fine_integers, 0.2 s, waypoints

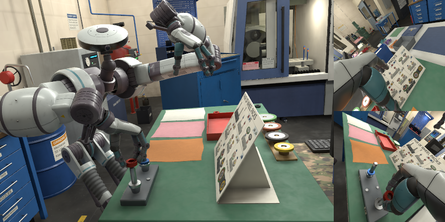R 566 -354 150, 1 0 -100, 32 95 0, 31, tips 22 30 153, 30 81 155, 6 83 154. L 657 -50 395, 0 0 -100, -100 0 0, 119, tips 21 14 152, 30 -130 154, 6 -130 154. Base. Camera 1184 -946 546, -57 77 -28, 82 57 -11
56626,-35379,14969,5019,30930,41,3122,2167,3029,15337,3019,8132,15470,594,8250,15447,65664,-5009,39456,-22204,22209,-8,11900,2150,1360,15192,2992,-12964,15358,582,-13019,15446,0,0,0

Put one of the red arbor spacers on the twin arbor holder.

56724,-35401,14669,5012,30926,49,1625,2246,4311,15093,3003,7482,15263,570,7868,15253,65663,-4998,39457,-22205,22209,-9,11900,2150,1360,15192,2992,-12965,15358,582,-13019,15446,-8,-5,-1
